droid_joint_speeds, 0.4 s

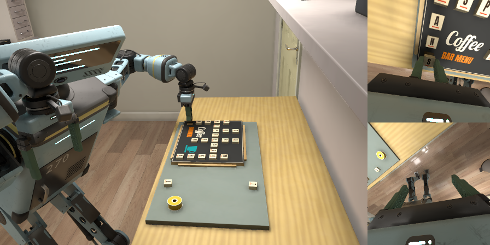R joints 163 50 -87 114 -51 109 -109, 367 -227 1135, 0 0 -100, 0 -100 0, 110. L joints 107 117 -81 120 94 -83 23, 264 572 867, 1 0 -100, 33 -95 1, 26. Torso joints 340. Base. Camera 929 -628 1505, -45 78 -44, 88 47 -7

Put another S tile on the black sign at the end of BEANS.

[0.00, 0.00, 0.00, 0.00, 0.00, 0.00, 0.00, 0.00, -0.02, 0.00, -0.05, 0.00, -0.02, 0.07, 0.01, 1.00, 0.000, 0.000, 0.000, 0.000]
